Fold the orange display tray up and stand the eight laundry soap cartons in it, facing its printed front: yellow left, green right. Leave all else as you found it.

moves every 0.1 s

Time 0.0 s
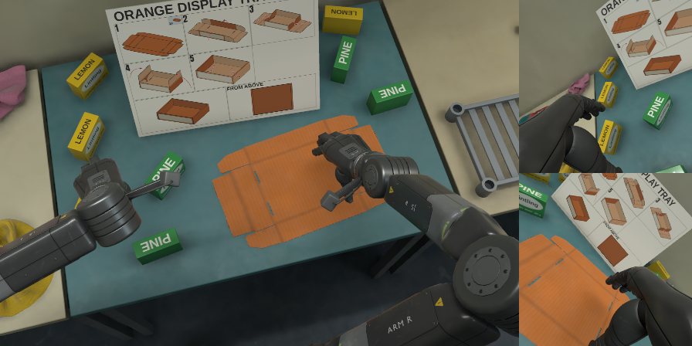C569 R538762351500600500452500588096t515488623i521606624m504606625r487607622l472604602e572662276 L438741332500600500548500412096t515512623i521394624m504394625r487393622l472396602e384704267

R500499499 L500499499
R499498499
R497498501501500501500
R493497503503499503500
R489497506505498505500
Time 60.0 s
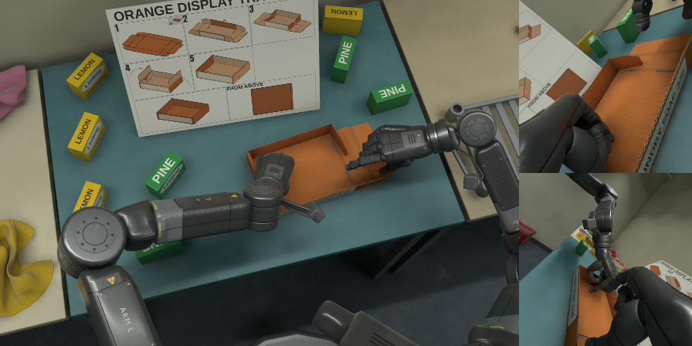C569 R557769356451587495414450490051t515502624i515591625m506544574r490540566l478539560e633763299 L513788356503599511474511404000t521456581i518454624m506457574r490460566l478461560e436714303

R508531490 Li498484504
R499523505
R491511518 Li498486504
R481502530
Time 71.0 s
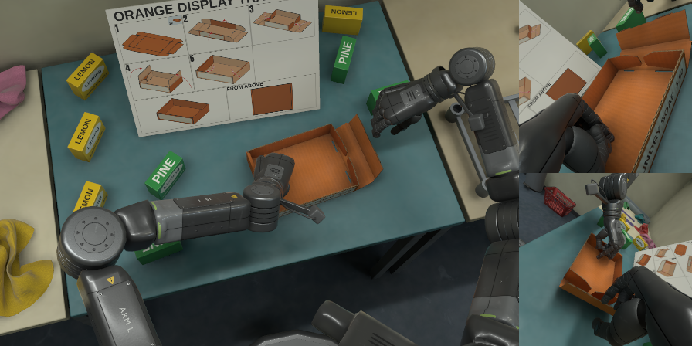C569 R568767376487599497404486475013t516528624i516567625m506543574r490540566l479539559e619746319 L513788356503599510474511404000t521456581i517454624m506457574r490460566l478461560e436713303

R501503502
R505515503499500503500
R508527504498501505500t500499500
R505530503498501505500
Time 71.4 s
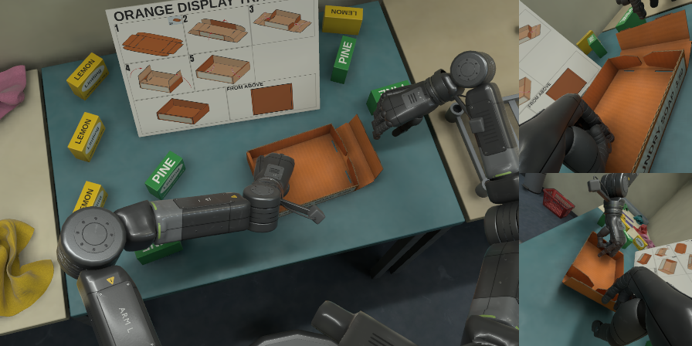C569 R569772377483598496405483475016t515525624i515568626m506543575r490540566l478539560e619748318 L513788356503599511474511404000t521456581i517454624m506457574r490460566l478461560e436713303

R498523501499500504500l500500499e501509496
R489510498499500503500
R485499496499500503500 Li497480504
R481492494499500503500
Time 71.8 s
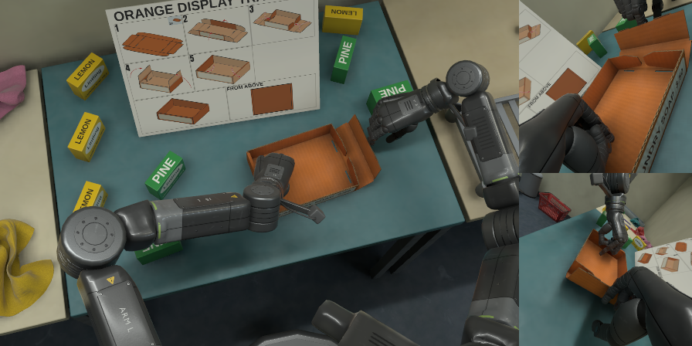C569 R566777376478597494406478476016t515525624i515568626m506543575r490540566l478539559e619751317 L513788356503599510474511404000t521456581i517454624m506457574r490460566l478461560e436713303

R479490493499500503500
R478491493499500503500
R479493494499500503500
R480497494499500503500
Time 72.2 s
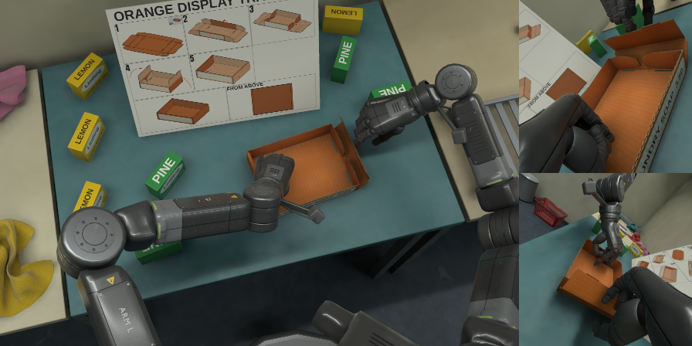C569 R558774373474596493407474476016t515525624i515568626m506543575r490540566l478539559e618753317 L513788355503599510474511404000t521456581i517453624m506457574r490460566l478461560e436713303

R482500495499500504500 Li497481504
R486505496499500505500i500502499
R491509498499500506500 Li498482504
R495512499499500504500i499503500
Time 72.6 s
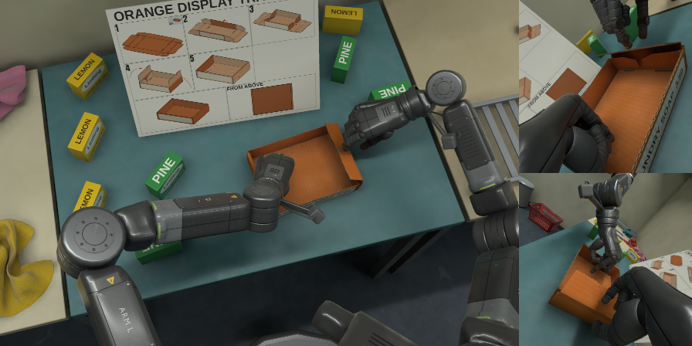C569 R552775371468595492408467476016t515525624i515568625m506544575r490540566l478539559e616756316 L513788356503599510474511404000t521456581i517453624m506457574r490460566l478461560e436713303

R497513500
R499512501
R500512502
R498510501
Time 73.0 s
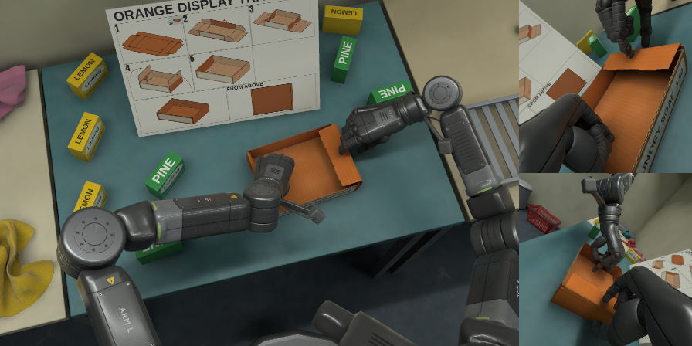C569 R551779371467594492409466477017t515525624i515571625m506544575r490540566l478539559e616758315 L513788356503599511474511404000t521456581i518453624m506457574r490460566l478461560e436714303

R495508499i500499500 Li497483504
R491507498
R489507497i500498500
R488508497 Li498484503
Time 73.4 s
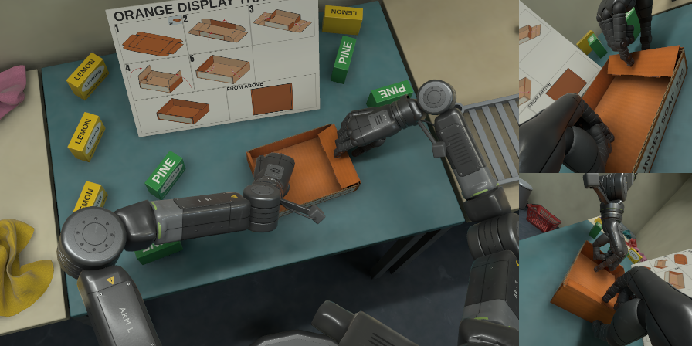C569 R548781370467594492409466477017t515525624i515570625m506544575r490540566l478539559e615760315 L513788356503599511474511404000t521456581i517454624m506457574r490460566l478461560e436714303

R490508497t500503500i501500500
R495506499500500498500t500505500i500501500 Li498483504
R500504501500500495500
R501502502498499492500t501505499i501493499m500500499r500500499
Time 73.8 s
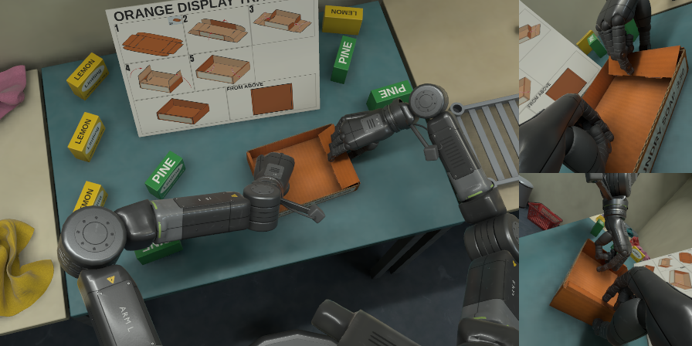C569 R546783369470595492408468477014t515528624i515571625m506544575r490540566l478539559e614761315 L513788356503599510474511404000t521456581i518453623m506457574r490460566l478461560e436714303

R501503503495498489500i501491499m500500498r500500498l501500499 Li497484505
R500502503493497488500t501505499m500500497r500500497l501500498
R500502503493497487500t500505499
R501502503493498487500i500495499m500500498
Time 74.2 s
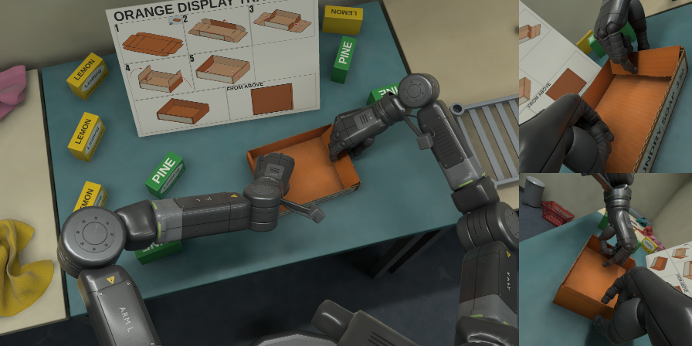C569 R547784370485597483405481475007t516533623i516567625m506544572r490540564l479539558e609756320 L513788356503599510474511404000t521456581i517453623m506457574r490460566l478461560e436714303

R501501502493499488500i500494498r500501499 Li497485505
R500501502492499489500t500503499
R500502502492499490500i501494499
R500504503493499491500
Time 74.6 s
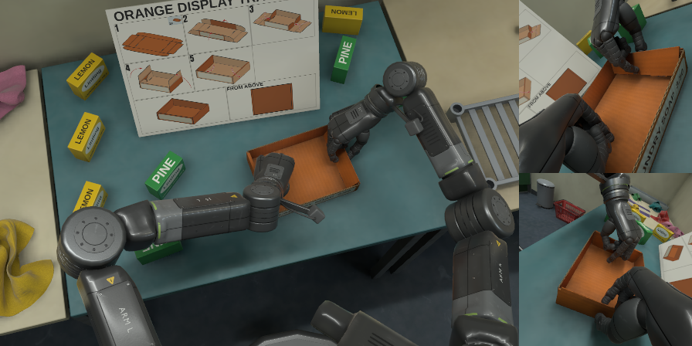C569 R547784370500596473403493475004t516535623i515565624m506544570r490541563l479539557e602751324 L513788356503599511474511404000t521456581i517453624m506457574r490460566l478461560e436713303

R501506503494500492500 Li498486504
R501507502496500494500i501495499l500501499
R501509502
R502509502499501498500i500495499
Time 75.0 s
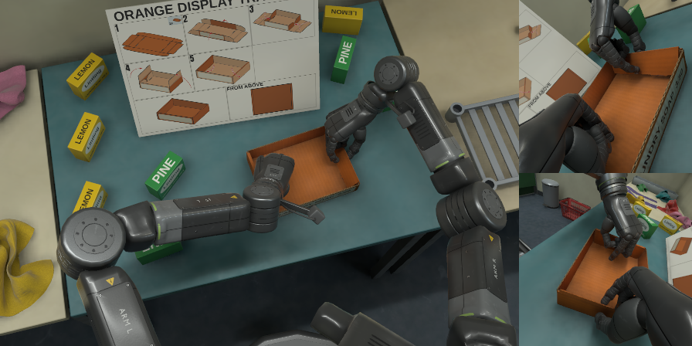C569 R547784370507595470403499475003t516536623i516564625m506543569r490541562l479540556e599749326 L513788355503599511474511404000t521456581i517453624m506457574r490460566l478461560e436714303

R502509502t500502500 Li498487503
Rt500503500i500494499 Li498488503
Rm500500501r500500501 Li498487503
Rt500505499i501492498 Li498489503
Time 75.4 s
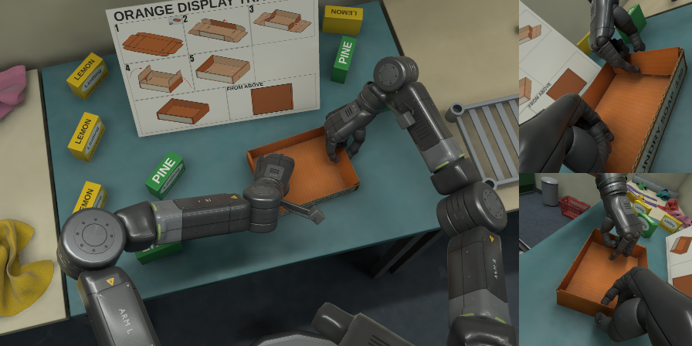C569 R547784370508595470403500475002t516536623i515563625m507543569r490541562l479540556e599749326 L513788356503599511474511404000t521456581i517452624m506457574r490460566l478461560e436714303

Rt500503499i501496499
R502508502t500500499i500500499r500500501 Li499491503
Rt500506498i501491497m500500505r500499504l500499502 Li499493503
Rt502520493i504478492m500500502r500499501l500500501 Li499494502
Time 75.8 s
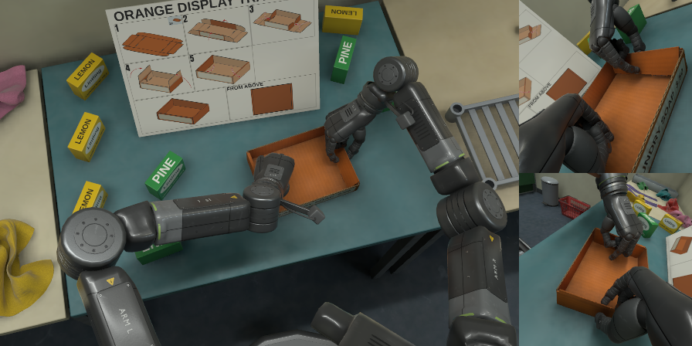C569 R547784370508595470403500475002t516536623i515563624m507543569r490541562l479540557e599749326 L513788356503599511474511404000t521456581i517453624m506457574r490460566l478461560e436714303

Rt504531485i506467484m500501499r499500499l500501498 Li499495502
Ri505469485m500500497r500500497l501501498 Li499495502
Rt504530485i504472486m500500497r500501497l501501498 Li499496502
Ri504474487m500500497l500501498 Li500498501
